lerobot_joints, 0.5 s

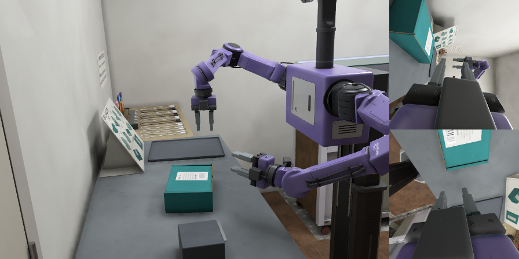R joints 118 34 70 102 -38 -98 14, 478 -105 218, 1 0 -100, 98 -20 1, 40. L joints 84 93 58 131 62 -39 -75, 430 190 179, 63 -77 8, -10 2 99, 40. Torso joints 785. Base. Camera 703 1281 624, -13 -95 -28, -99 15 -6
{"right_j1.pos": 118.0, "right_j2.pos": 34.3, "right_j3.pos": 69.7, "right_j4.pos": 102.2, "right_j5.pos": -38.4, "right_j6.pos": -98.4, "right_j7.pos": 13.7, "right_grip.pos": 42, "left_j1.pos": 83.8, "left_j2.pos": 92.7, "left_j3.pos": 57.5, "left_j4.pos": 130.9, "left_j5.pos": 62.2, "left_j6.pos": -38.6, "left_j7.pos": -74.7, "left_grip.pos": 42, "t1.pos": 784.8, "forward.pos": 0.0, "left.pos": 0.0, "turn_left.pos": 0.0}

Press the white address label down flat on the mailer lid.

{"right_j1.pos": 118.3, "right_j2.pos": 34.4, "right_j3.pos": 69.5, "right_j4.pos": 102.1, "right_j5.pos": -37.8, "right_j6.pos": -99.0, "right_j7.pos": 13.7, "right_grip.pos": 42, "left_j1.pos": 84.0, "left_j2.pos": 93.4, "left_j3.pos": 57.7, "left_j4.pos": 130.7, "left_j5.pos": 60.7, "left_j6.pos": -39.0, "left_j7.pos": -72.8, "left_grip.pos": 42, "t1.pos": 784.7, "forward.pos": 0.1, "left.pos": 0.0, "turn_left.pos": 0.0}
